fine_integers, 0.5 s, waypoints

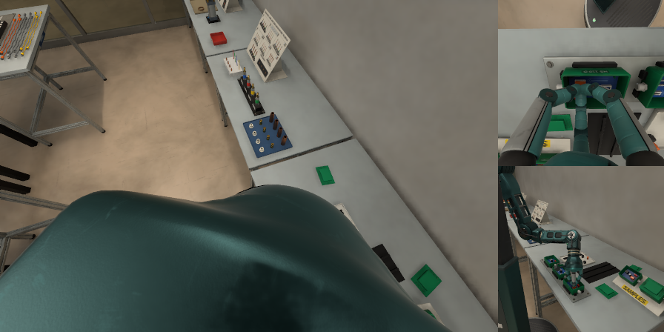R -18 -388 57, -1 -1 -100, 97 24 -1, 0, tips 0 -7 152, 6 3 152, -7 4 153. Base. Camera 86 32 859, 39 18 -90, 43 -90 0
-1825,-38757,5724,19314,24761,-168,0,0,-655,15212,557,321,15214,-652,376,15253,0,0,0

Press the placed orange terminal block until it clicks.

171,-38598,8174,19404,24526,-17,2711,0,-2156,15239,1900,1046,15246,-1824,1118,15236,-12,0,0
